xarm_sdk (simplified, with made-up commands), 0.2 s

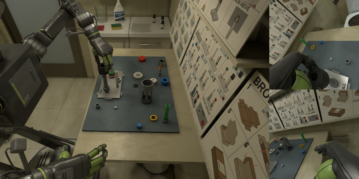R 401 -279 180, -1 82 -57, 100 1 -1, 96, tips 15 -12 123, 21 106 124, 4 106 125, -13 107 122, -28 104 102. L 393 150 189, 1 1 -100, -76 65 0, 44, tips 15 -16 124, 23 -76 125, 6 -74 125, -10 -42 56, -22 -42 51. Base. Camera 563 -555 674, -2 74 -67, 100 2 0
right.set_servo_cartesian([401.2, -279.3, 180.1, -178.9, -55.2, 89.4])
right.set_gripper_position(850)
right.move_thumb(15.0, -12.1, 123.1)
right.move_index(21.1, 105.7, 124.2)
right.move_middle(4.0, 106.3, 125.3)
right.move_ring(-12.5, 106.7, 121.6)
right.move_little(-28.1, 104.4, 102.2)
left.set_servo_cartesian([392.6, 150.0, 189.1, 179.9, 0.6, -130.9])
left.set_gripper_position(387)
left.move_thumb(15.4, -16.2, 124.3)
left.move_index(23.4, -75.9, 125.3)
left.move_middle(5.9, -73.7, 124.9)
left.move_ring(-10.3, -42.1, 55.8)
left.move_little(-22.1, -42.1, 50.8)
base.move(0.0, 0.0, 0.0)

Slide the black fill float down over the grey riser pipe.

right.set_servo_cartesian([401.0, -279.3, 180.2, -178.9, -55.1, 89.4])
right.move_thumb(14.9, -12.0, 123.1)
left.set_servo_cartesian([393.6, 148.5, 185.4, 179.9, 0.6, -130.9])
left.set_gripper_position(255)
left.move_thumb(16.2, -30.8, 122.1)
left.move_index(22.6, -68.5, 124.3)
left.move_middle(5.8, -66.3, 123.0)
left.move_ring(-10.6, -42.3, 55.7)
left.move_little(-21.7, -42.1, 50.7)
